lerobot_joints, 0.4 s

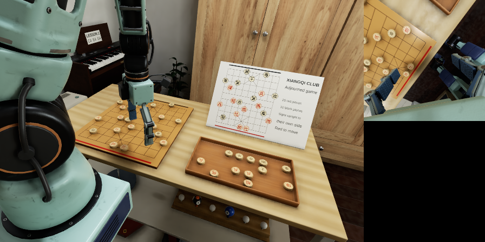R joints 38 19 44 137 -25 31 -112, 350 15 908, 0 1 -100, -67 -74 -1, 137. Torso joints 364. Base. Camera -115 -260 1306, 80 23 -55, 32 -95 6
{"j1.pos": 38.1, "j2.pos": 19.4, "j3.pos": 44.1, "j4.pos": 136.9, "j5.pos": -25.3, "j6.pos": 31.4, "j7.pos": -111.5, "grip.pos": 100, "t1.pos": 363.7, "forward.pos": 0.0, "left.pos": 0.0, "turn_left.pos": 0.0}

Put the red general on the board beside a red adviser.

{"done": true}
